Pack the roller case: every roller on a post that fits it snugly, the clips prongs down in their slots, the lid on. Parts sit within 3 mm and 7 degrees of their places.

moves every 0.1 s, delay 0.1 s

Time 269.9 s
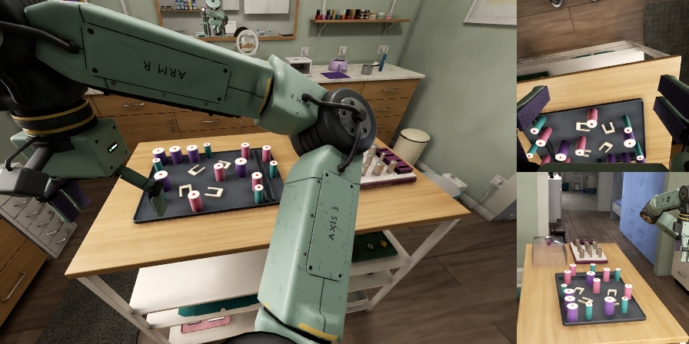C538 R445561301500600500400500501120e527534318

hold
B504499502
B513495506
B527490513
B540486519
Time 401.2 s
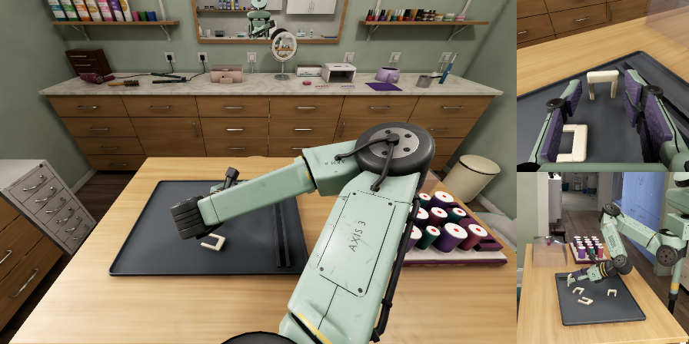C538 R494605361545542579587500450052e550544311

hold
hold
hold
hold
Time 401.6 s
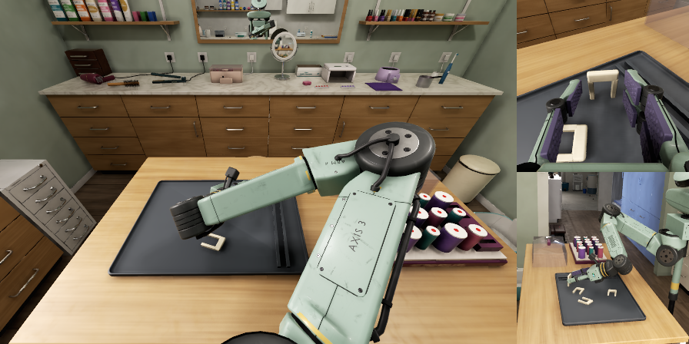C538 R494605361545542579587500450052e550544311

hold
hold
hold
R500498500
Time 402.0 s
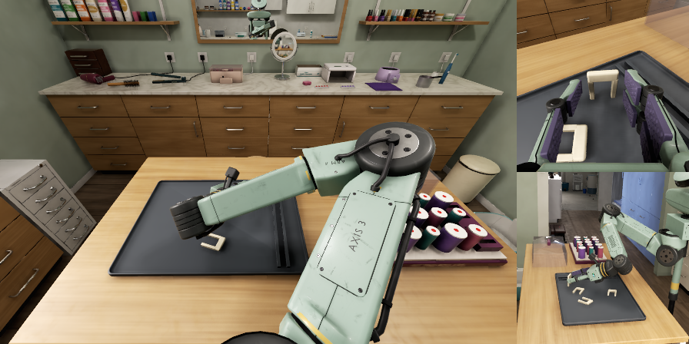C538 R494605361545542579587500450052e550544311

R500487500
R501476500499502501500
R501476500495511508500
R501483500491521517472
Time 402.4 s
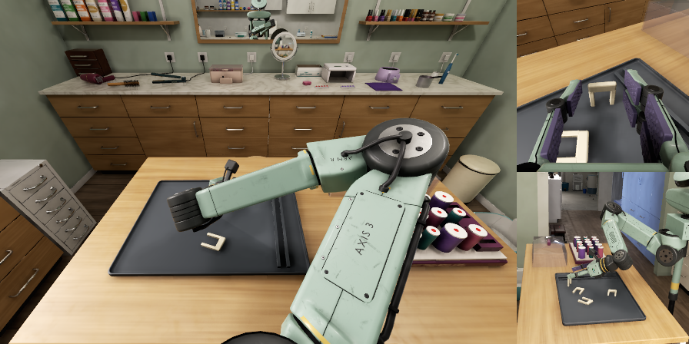C538 R494599361546544577585501448052e551542309

R501491501490526521500e497505505
R502494501491527522500e495497502
R501495501492527522500e499500501
R502497502493528523500e501497498
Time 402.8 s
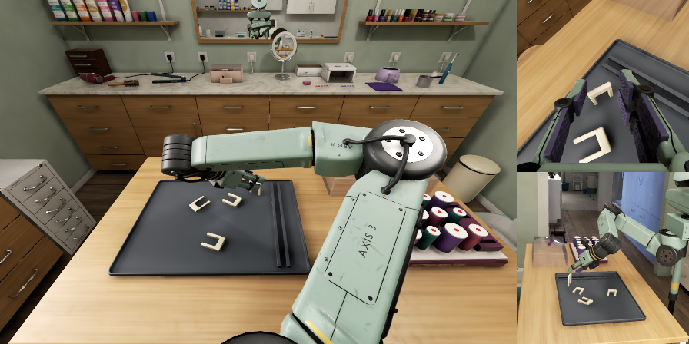C538 R495594361553570549556515419035e550543310

R502499503494527523500
R501498503494527523500
R501499502494527523500e510506495
R502499503494527524500e511499490
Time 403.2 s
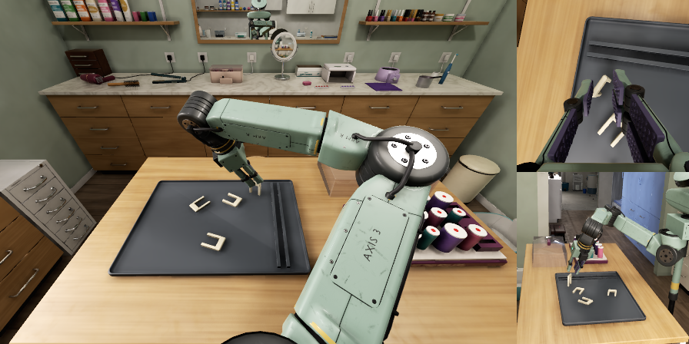C538 R495594362539589522514518403024e552545310

R502497504495527524500
R502497506495525523500
R503499507495521520500e514512493
R503499506496517516500e510500490
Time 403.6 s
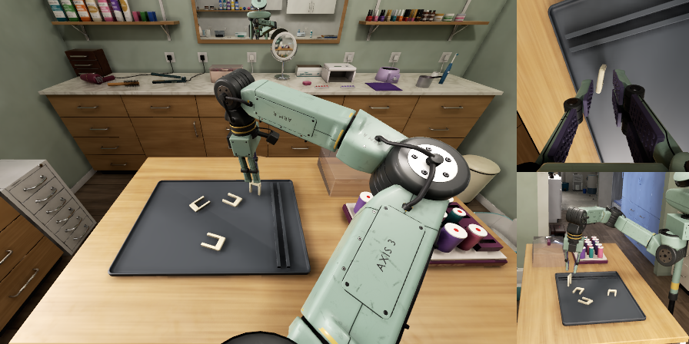C538 R496593364511599504471507405024e557548306

R501499504498509509500e505494492
hold
R500500500500500500500
hold
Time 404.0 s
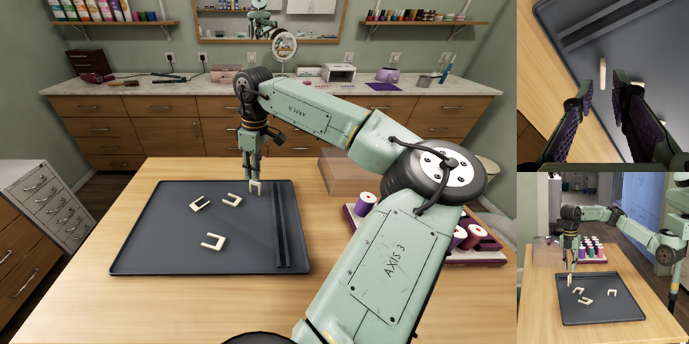C538 R496592366500600500460500409024e560548304

R500502500
R500510500
R500519500
R500521500
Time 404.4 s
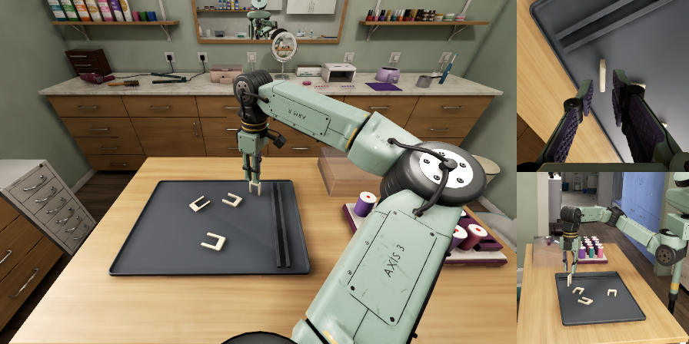C538 R496595366500600500459500409024e560548304

R500519500
R500513500
R500506500500500500476
R501503500
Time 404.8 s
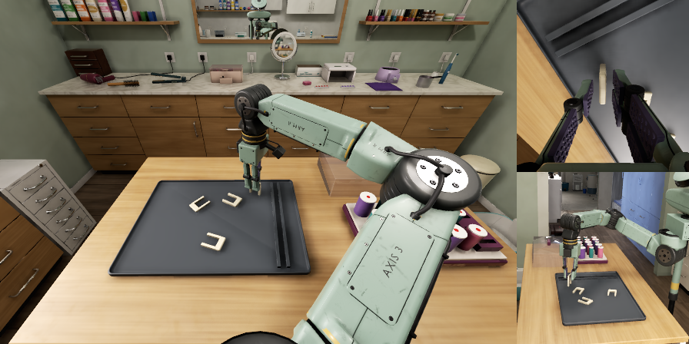C538 R496602366500600500459500409024e562552304

hold
hold
hold
hold
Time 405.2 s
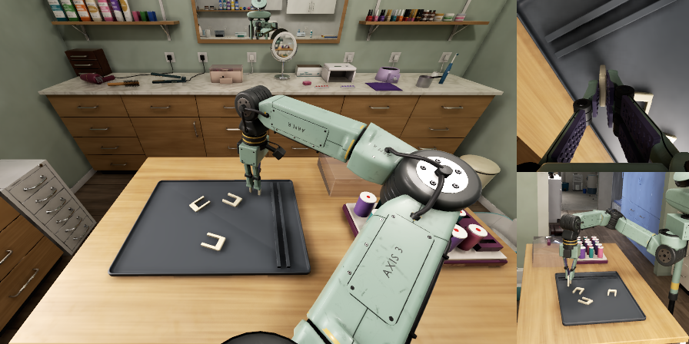C538 R496603366500600500459500409008e562552304

hold
hold
R500487499
R502473499
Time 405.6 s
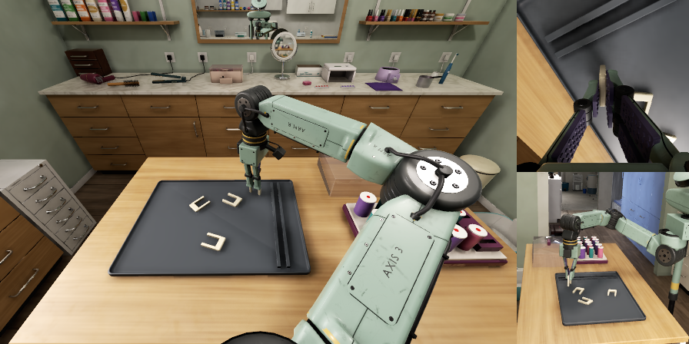C538 R496602366500600500459500409007e562552304

R514460497
R528456495501499500500e508486483
R543464493501497501500e517493475
R555476491501497500500e523499469
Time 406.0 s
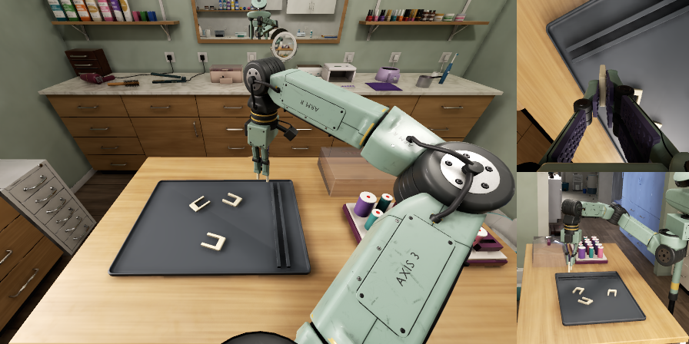C538 R505585364499600502461501408007e563546300

R560487489501497500500e526505467
R560493488502496500500
R562496489503494501500
R562498489503493501500e519504462
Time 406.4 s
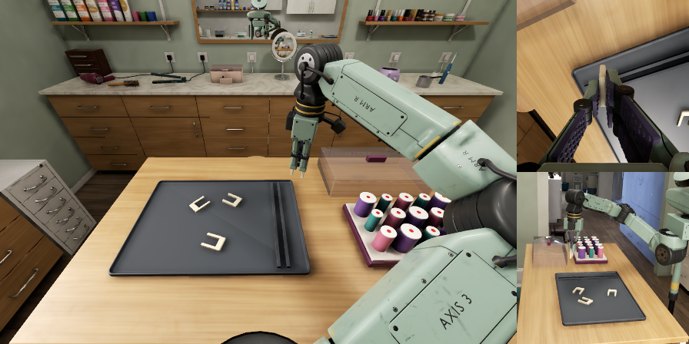C538 R530580360498600504466503406007e574548285

R562498489503493501500e515499461
R561497489503493501500
R562497489504493501500
R563498489504492501500
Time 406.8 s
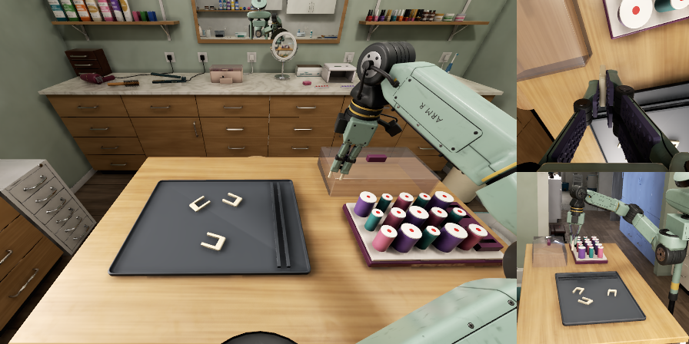C538 R557579355495599509476507403007e581549270

R562498489503492501500e506501474
R563498488503492501500e503496479
R562497488504493501500e504503486
R561498489504494502500e504508494
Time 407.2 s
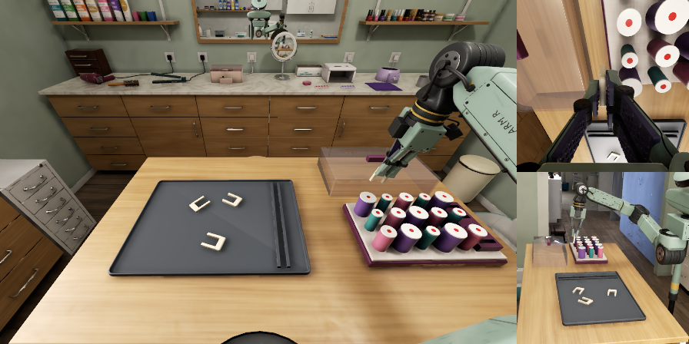C538 R584578350491599513488512401007e584551259

R563498489503495501500
R561498489502495500500
R562498489501496500500
R562500490501497500500
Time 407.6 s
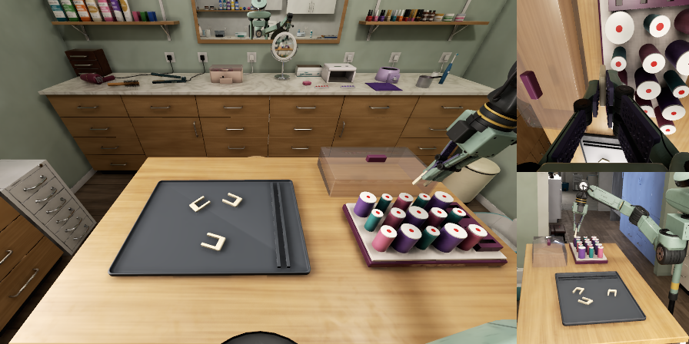C538 R611577345487598516495516401007e585553259

R557509491501497500500
R548520492501498499500
R531528496
R511529500
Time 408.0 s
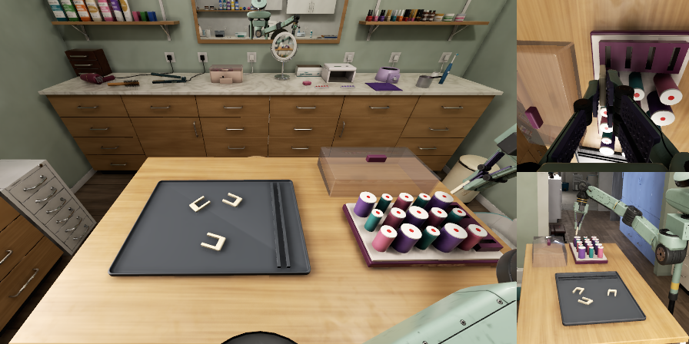C538 R632581341484597517498517401007e582553270

R501519501
hold
hold
hold
hold
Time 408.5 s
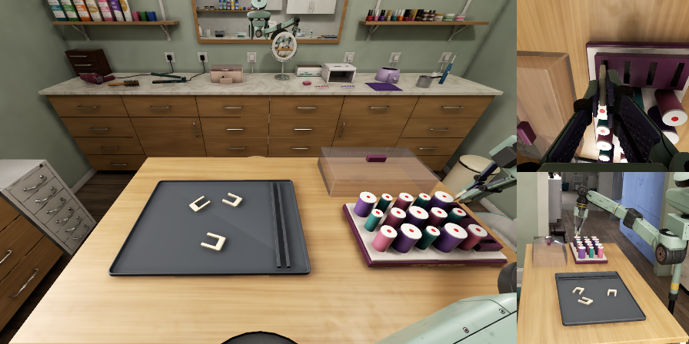C538 R634589341486598517498517401007e584557268

R499504500
R499507500500499500500
R499508500
R500507500
R502504499
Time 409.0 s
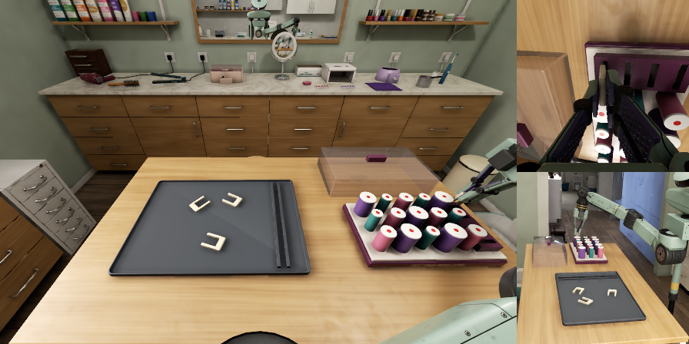C538 R634591341486598517499517401007e585559267

R503502499
R502501499499500500500
R501502500497500498500
R499502502494500495500
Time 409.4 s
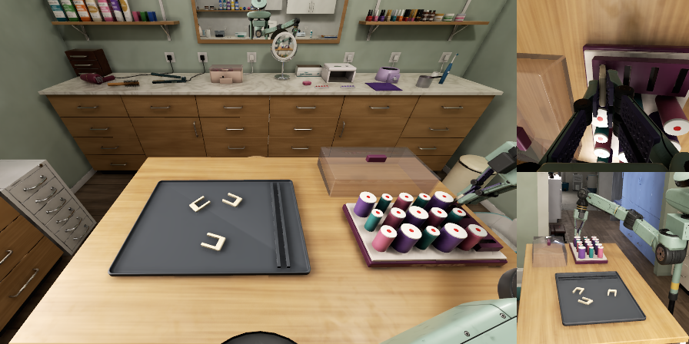C538 R635592341486598517499517401007e585559267

R497503504491501492500
R496505505490500491500
R496506504491498492500
R497508503494498495500
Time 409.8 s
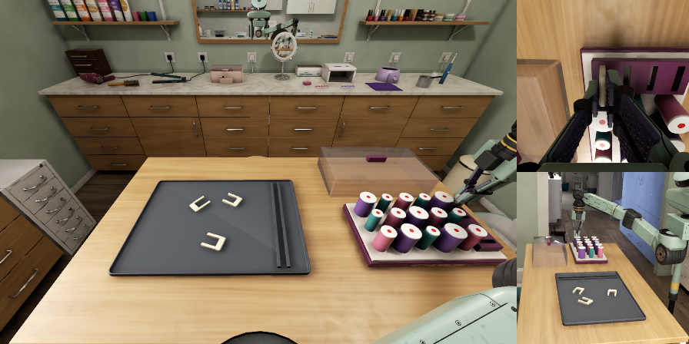C538 R634594342496600505500505400007e584558270

R499508502
R500506500
hold
hold
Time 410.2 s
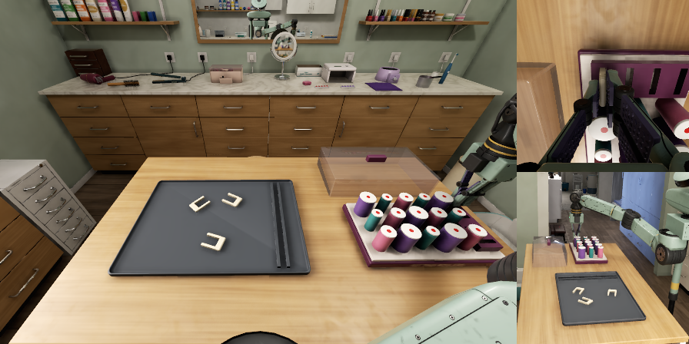C538 R633597343500600500502500400007e583558271

hold
R500500501500500500511
hold
R500500500
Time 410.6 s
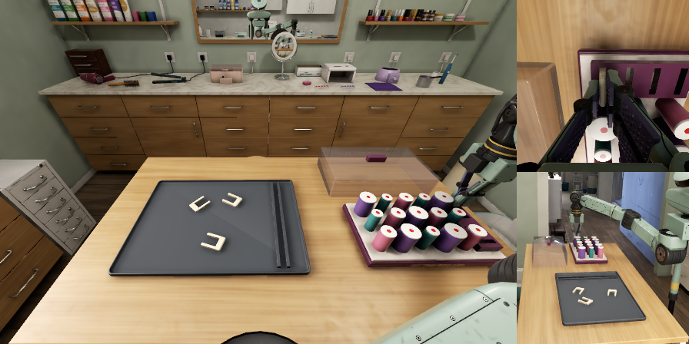C538 R633597343500600500502500400009e584558271

hold
hold
hold
R500487500
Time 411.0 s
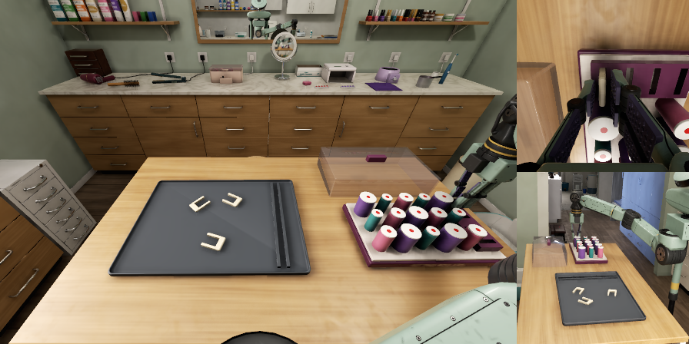C538 R633597343500600500502500400018e584558271

R497474500500500501532
R481468502500501501500
R463472503499502501500
R449483505499503502500
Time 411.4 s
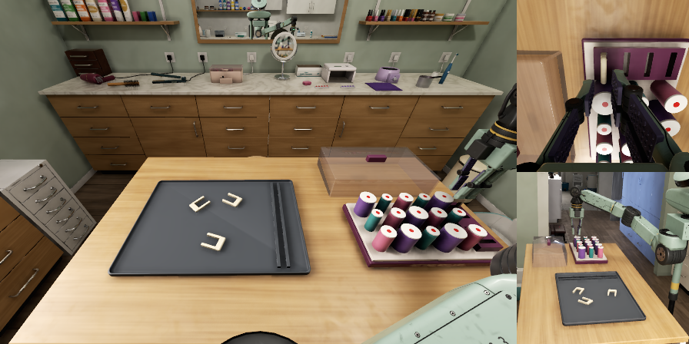C538 R627586343499600500501500400025e582554272

R440496506499504503500e502491478
R436504505499504504500e502492480
R435504505499505506500e502498487
R436504505499506507500
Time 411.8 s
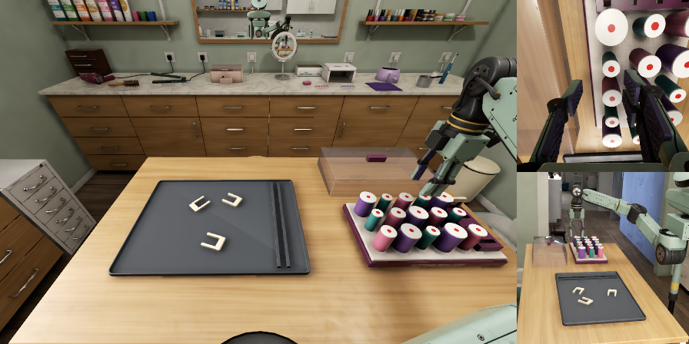C538 R602584346496600499496499400050e583549263

R434505506499507508500
R435504506499508508500
R435504506499509509500
R434504506500510510500
